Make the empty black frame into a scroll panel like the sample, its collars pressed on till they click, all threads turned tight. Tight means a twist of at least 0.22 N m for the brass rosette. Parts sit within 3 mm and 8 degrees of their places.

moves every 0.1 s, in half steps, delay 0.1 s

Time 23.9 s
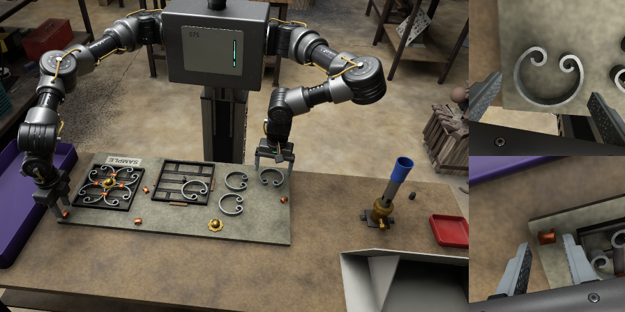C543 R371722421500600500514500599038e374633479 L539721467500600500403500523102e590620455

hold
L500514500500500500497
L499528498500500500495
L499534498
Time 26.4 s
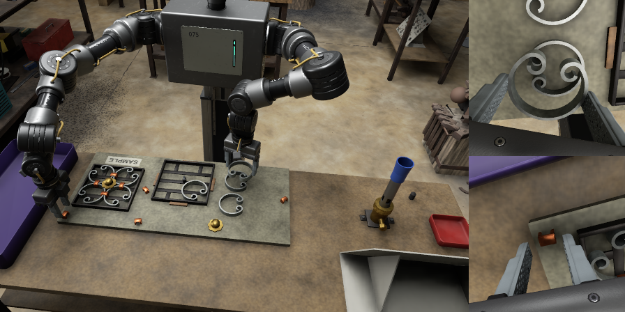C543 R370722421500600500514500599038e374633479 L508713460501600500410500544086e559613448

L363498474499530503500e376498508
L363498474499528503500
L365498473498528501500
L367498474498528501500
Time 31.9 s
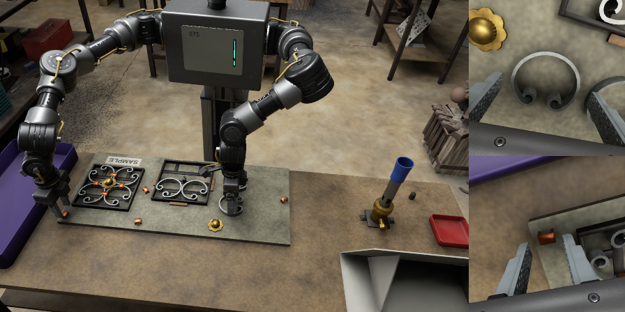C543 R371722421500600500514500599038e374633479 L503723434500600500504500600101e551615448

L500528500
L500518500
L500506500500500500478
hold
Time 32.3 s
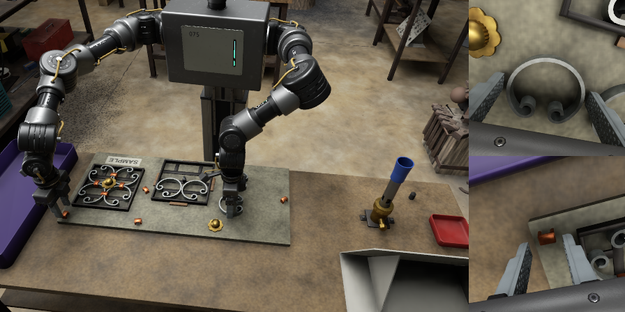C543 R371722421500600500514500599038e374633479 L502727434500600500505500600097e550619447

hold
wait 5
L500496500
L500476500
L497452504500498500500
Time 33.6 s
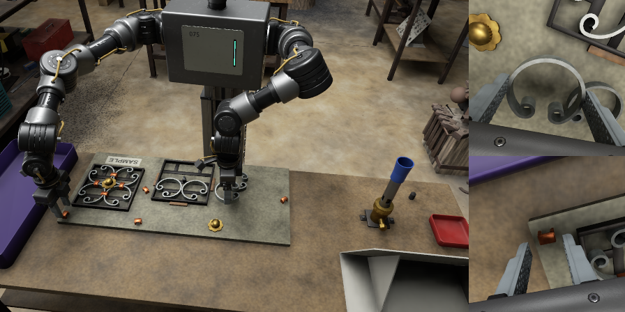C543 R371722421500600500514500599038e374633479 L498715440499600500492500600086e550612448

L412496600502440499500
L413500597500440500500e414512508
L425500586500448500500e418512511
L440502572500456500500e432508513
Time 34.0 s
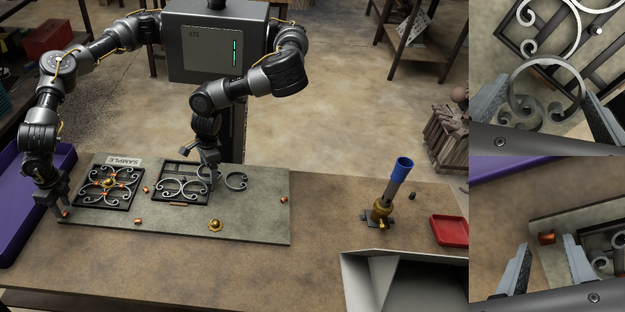C543 R371722421500600500514500599038e374633479 L483713456500600500459500591086e535613449

L455512553501466502500e448520509
L467526537501476502500e460530505
L482532518e474530502
L495534507500496500500
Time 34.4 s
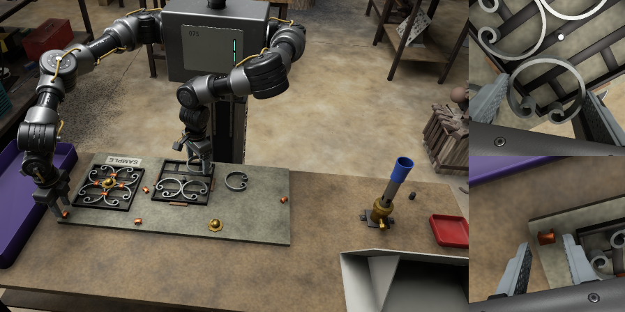C543 R371722421500600500514500599038e374633479 L473716468500600500437500578086e524616451

L501522502
hold
hold
hold
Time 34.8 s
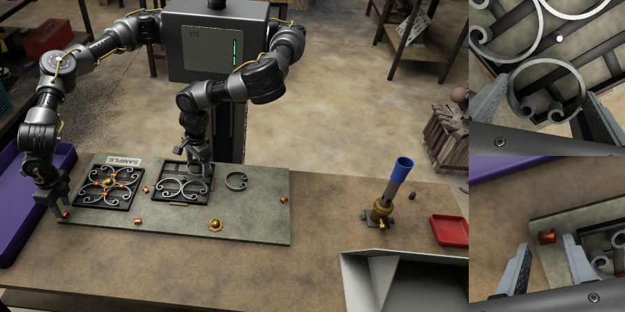C543 R371722421500600500514500599038e374633479 L473720469500600500437500577086e522620451

hold
L500502500
L500504500
L500512500
L500518500
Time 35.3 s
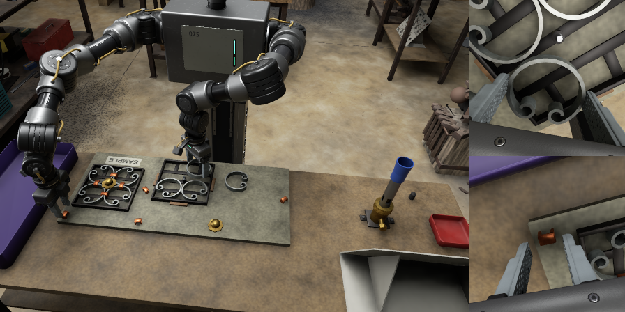C543 R371722421500600500514500599038e374633479 L473721469500600500437500577086e522620451

L500522500
L500522500
L501518502
L501512502
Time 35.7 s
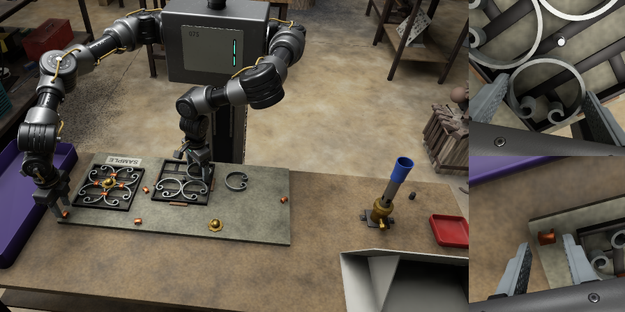C543 R371722421500600500514500599038e374633479 L473725469500600500437500577086e522623451

hold
hold
hold
L502500499500500500510
L502500499500500500508
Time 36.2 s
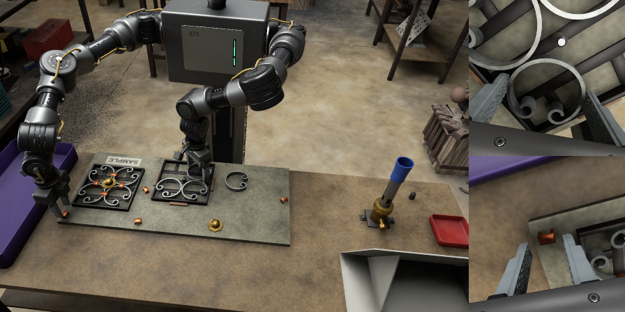C543 R371722421500600500514500599038e374633479 L473726469500600500437500577086e521625451

hold
hold
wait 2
L500486500
L500464500
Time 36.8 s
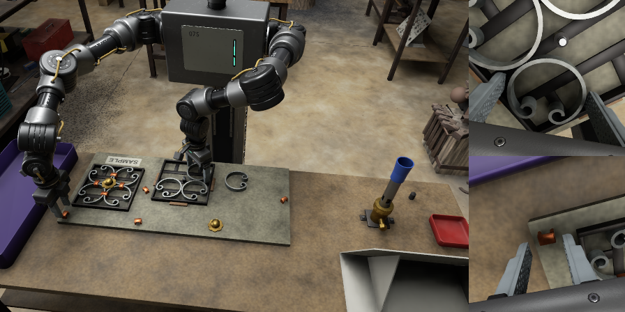C543 R371722421500600500514500599038e374633479 L473726469500600500437500577094e522625451

L521446496500516500503
L560444489500542500500
L599458478500568500506
L624478474500584500500
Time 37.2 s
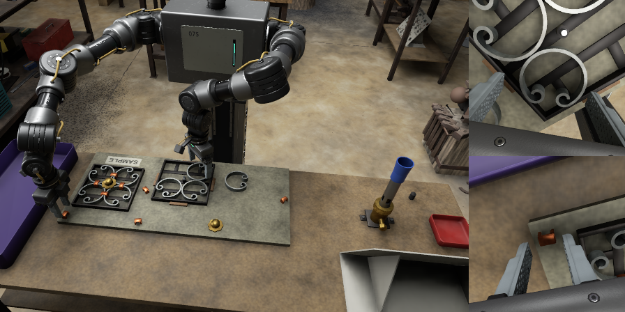C543 R370722421500600500514500599038e374633479 L477718468500600500446500584097e527617450

L628498474502588499503e617476491
L619510474502582499500e609488498
L589520481500564500500
L549530490500536500500
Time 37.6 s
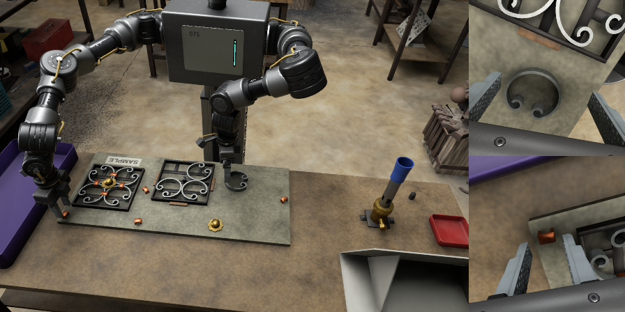C543 R371722421500600500514500599038e374633479 L501716462500600500499500600103e549612448

L519530497500514500500
hold
hold
hold
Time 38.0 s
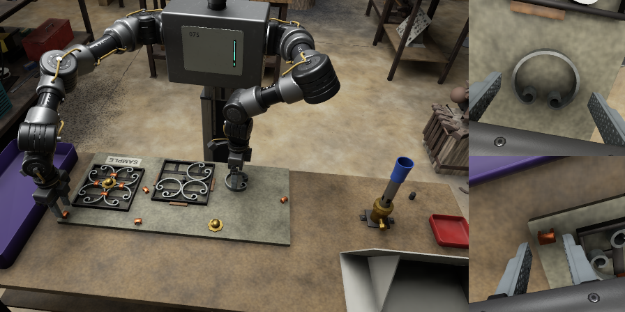C543 R371722421500600500514500599038e374633479 L507721461499600500516500599103e555616448

hold
L500514500499500498497
L498526501499500498494
L498534501
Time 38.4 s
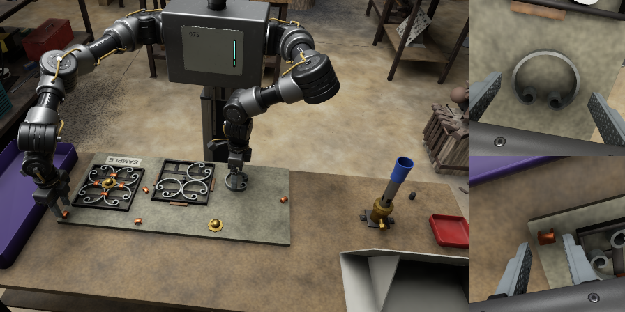C543 R371722421500600500514500599038e374633479 L507722461500600500515500599103e555616448

L497528499
L500518500
L500506500500500500478
hold
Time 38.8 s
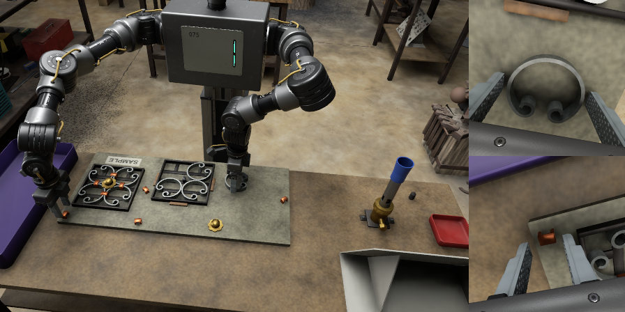C543 R371722421500600500514500599038e374633479 L507727461500600500515500599097e553621447

hold
hold
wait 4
L500496500
L500474500
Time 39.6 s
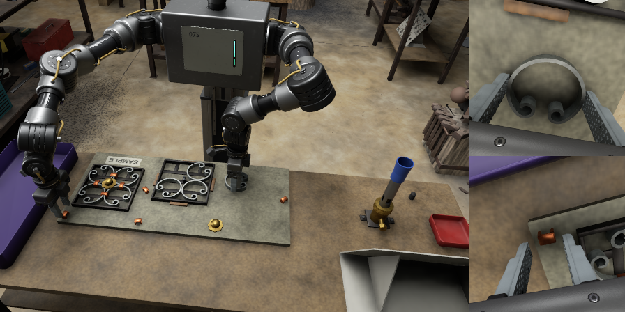C543 R371722421500600500514500599038e374633479 L507727461500600500515500599086e553621447

L496448502500496500500
L478430505500472500500
L455432510500442500500e464448509
L432454513500416500500e438470507
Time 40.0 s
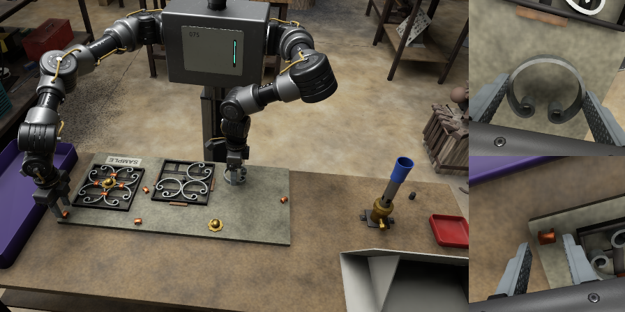C543 R371722421500600500514500599038e374633479 L506719461500600500509500600086e554615448

L419478513500400500500e428492504
L415496515500394500500e425512503
L414500513500392500500e421520505
L417500514500394500500e425520507
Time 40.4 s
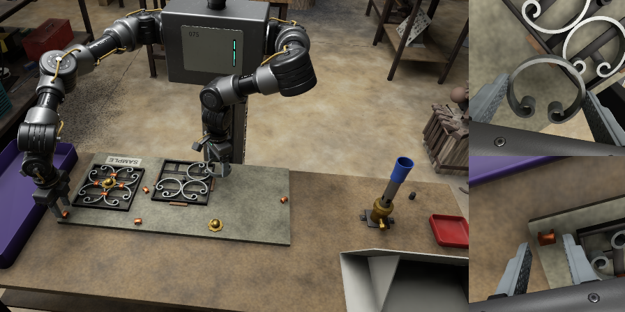C543 R371722421500600500514500599038e374633479 L489713464500600500441500581086e541612449

L415500515498394501500e424522510
L416500516498392501500e428522513
L416500516500392500500e429526514
L420498515500396500500e430526518
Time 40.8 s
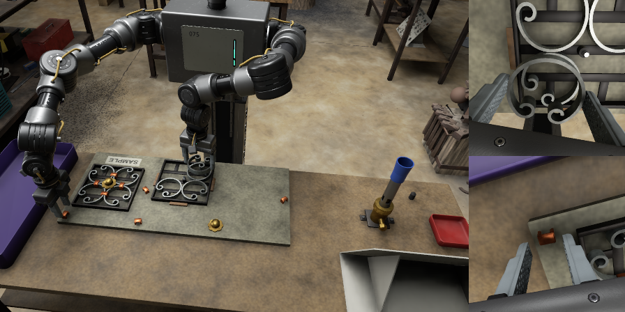C543 R371722421500600500514500599038e374633479 L475714467500600500405500531086e526616451

L423498513500402500500e434522521
L432498513498414501500e443516521
L445502511498430501500e450504521
L455510510498444501500e456500520
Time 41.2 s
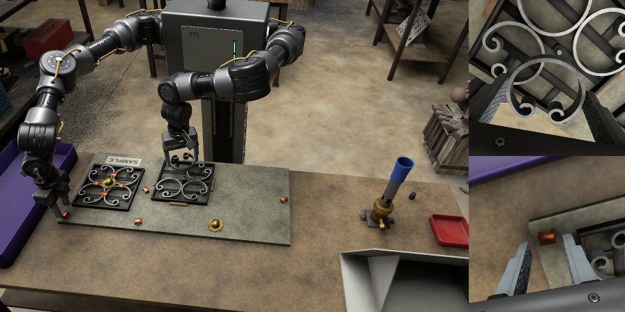C543 R371722421500600500514500599038e374633479 L458714470501600500408501461086e513620455

L465522507500452500500e464510517
L478532505500470500500
L489536501501486502500
L497524499
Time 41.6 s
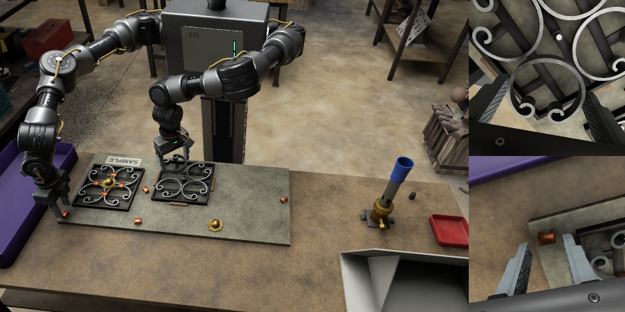C543 R371722421500600500514500599038e374633479 L452718471501600500422501437086e506623458

hold
hold
hold
hold
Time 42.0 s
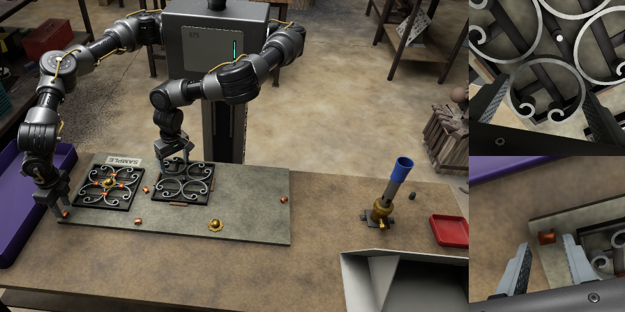C543 R371722421500600500514500599038e374633479 L452721471500600500423500437086e506625458

L502500499
L502504499
L503510501
L501516502
L501520502
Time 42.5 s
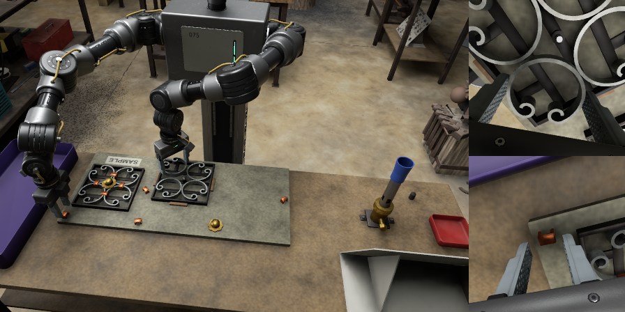C543 R371722421500600500514500599038e374633479 L452722471500600500423500437086e506626458

L500522500
L500518500
L500510500
L500504500
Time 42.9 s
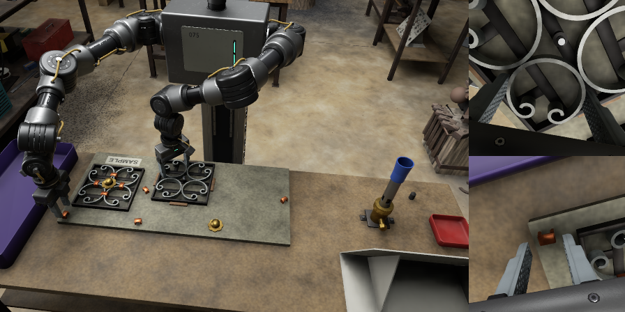C543 R371722421500600500514500599038e374633479 L452726471500600500423500437086e505629458

hold
hold
R500514500500500500496 L501500502500498500510
R500528500500498500493 L501500502500498500508
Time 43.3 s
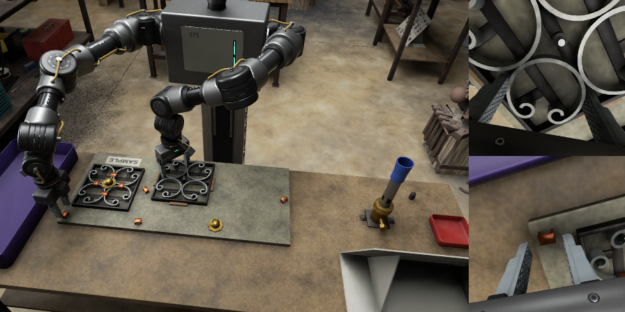C543 R371722421500600500514500599038e374633479 L452726471500600500423500437086e505630458

R498534501
R497528499500498500500 L500496500
R500518500 L500476500
R500506500500500500479 L508454498500500500494
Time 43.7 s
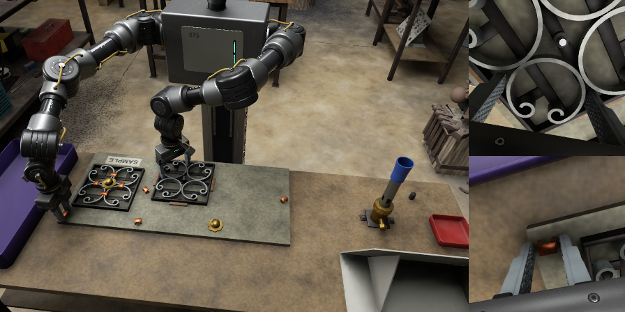C543 R370728421500600500513500599031e375637479 L452726471500600500423500436094e505630458

L541444488
L577448476500502500492
L609466466e602464463
L625486462500502500493e615472465
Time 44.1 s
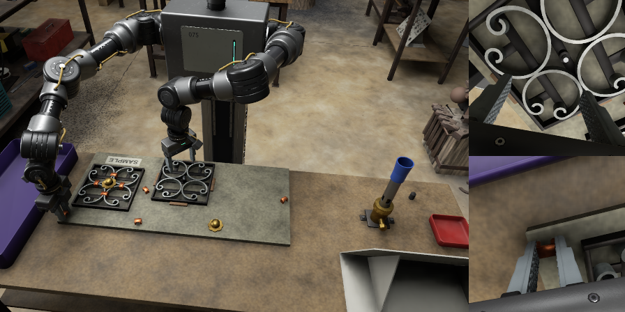C543 R370728421500600500513500599020e376638479 L461716468500600500423500437080e513623455

R502500499 L631498461499502498500e621486469
R500496500 L631502461500504500492e629494476
R500472500 L629500462e629492485
R505448504 L631500461502502499493
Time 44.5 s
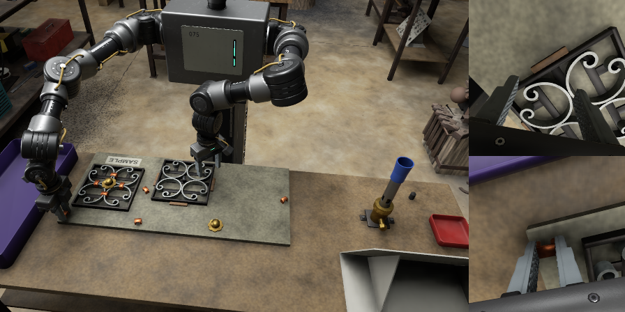C543 R370728421500600500513500599020e376638478 L486715460499600500421499438065e536619448

R531426516 L631498461
R561426531e463436524 L631498461499502498492
R593448549500498500500e469444523 L631500461499502498500
R615478562e483454515 L629500462500502500493
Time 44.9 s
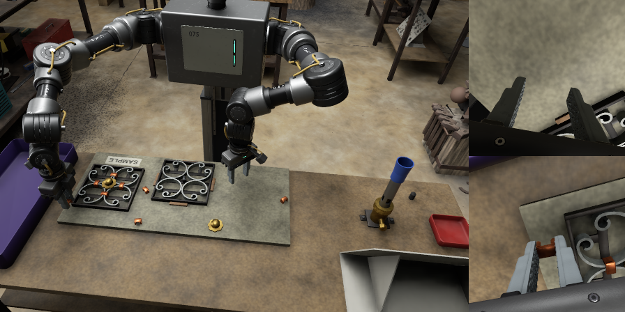C543 R378715424500600499513501599020e371629482 L512715452500600500421500439050e562618448

R627498567502498499500e499478503 L631500461500502500500
R629500566e512486494 L626502462500502500494
R629500566502498499500e527478486 L617510464
R630502568e536486479 L601524473
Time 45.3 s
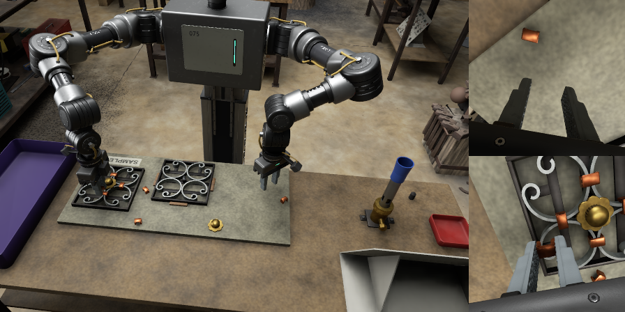C543 R402714436499600499512501599020e369622483 L537716444500600500420500440037e587617454

R630502568502498499500e551490472 L565530482499502498500
R630502568 L531534491
R626502565502498499500 L505526497
R620500562e573494467 L499510498
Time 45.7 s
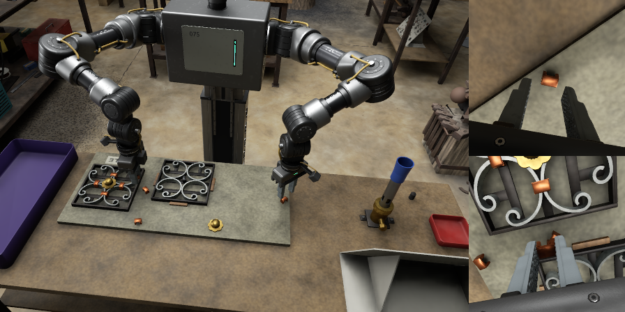C543 R427714449499600499510501599020e378620478 L548721441500600500419500441037e597621459

R607500555e581482469
R588502549e573486476
R563516535e552504482
R543532523
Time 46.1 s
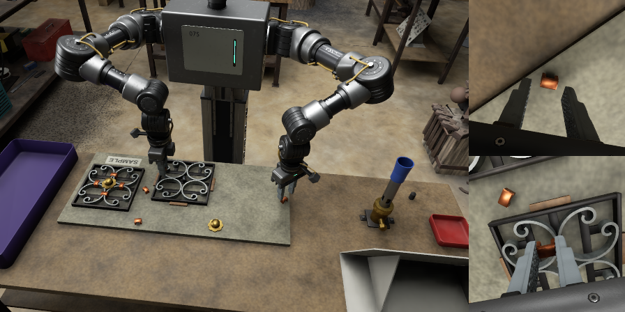C543 R447714459499600500510500599020e393618472 L548722441500600500419500441037e597622459

R519540510
R505538502
R500524500
R500510500
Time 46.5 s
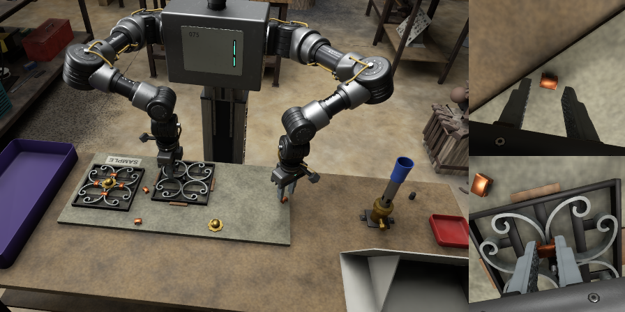C543 R451721461500600500510500599020e398623470 L548722441500600500419500441037e597622459

hold
R498500501500498500500
hold
R500500500
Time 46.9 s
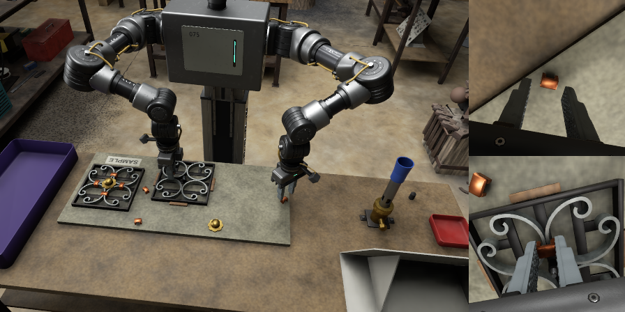C543 R451722461500600500509500600020e398624470 L548722441500600500419500441037e597622459

R500500500
R497504499
R496508500
R496510500
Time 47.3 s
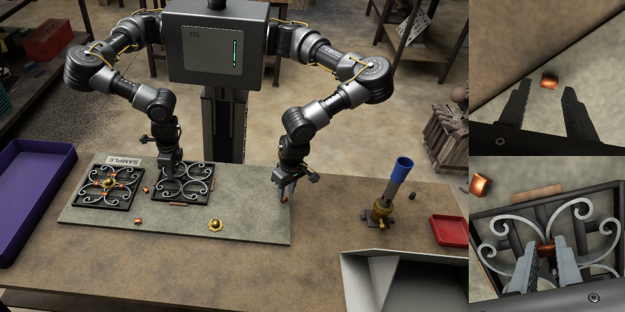C543 R450723461500600500509500600020e398624470 L548722441500600500419500441037e597622459

R497514499
R500520500
R501526502
R501528502
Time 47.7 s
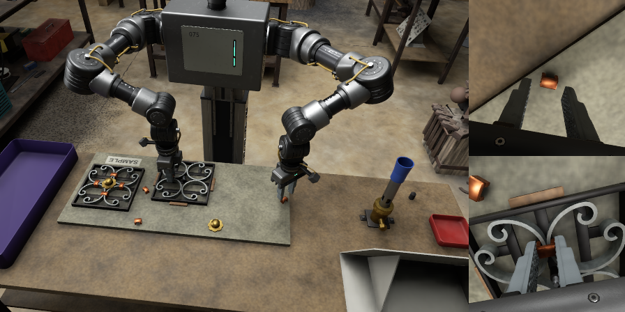C543 R450726461500600500509500600020e398627470 L548722441500600500419500441037e597622459

R498524501
R498526501
R498522501
R498510501
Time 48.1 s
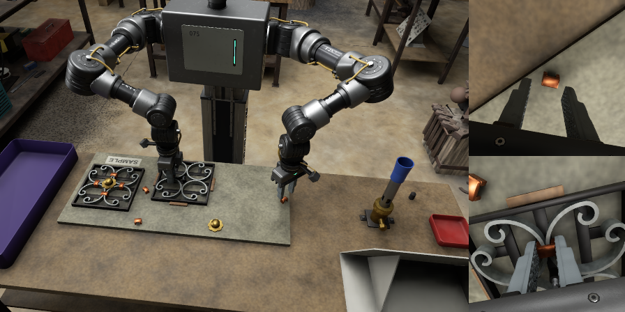C543 R450727461500600499509501600020e398628469 L548722441500600500419500441037e597622459

R498504501
hold
hold
hold
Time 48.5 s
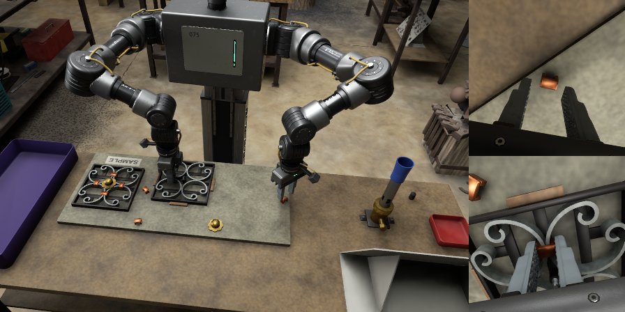C543 R450727461500600500509500600020e398628469 L548722441500600500419500441037e597622459

hold
R500500500500500500500
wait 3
R500500500500500500510
hold
hold
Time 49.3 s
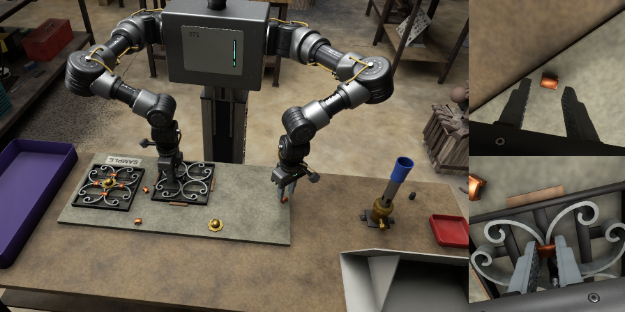C543 R450727461500600500509500600020e398628469 L548722441500600500419500441037e597622459

hold
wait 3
R498484501
R496464500500498500503
R480448488500478500500
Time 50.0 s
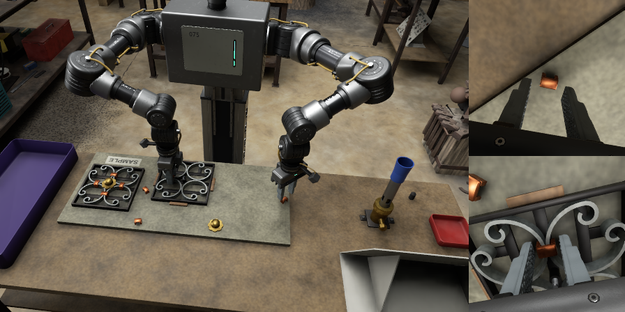C543 R450726461500600500509500600030e397628470 L548722441500600500419500441037e597622459

R459444476500452500500
R435458462500428500500
R422482455501414502504e455464521
R422508455501414502500
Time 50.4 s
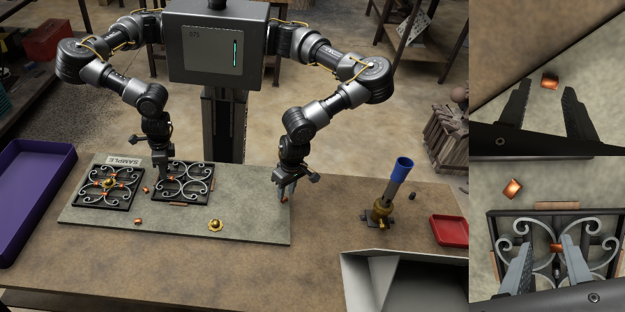C543 R443716457500600499482501598033e391619472 L548722441500600500419500441037e597622459

R431522459500422500500
R457530473500450500500
R479534486500474500500
R494526497
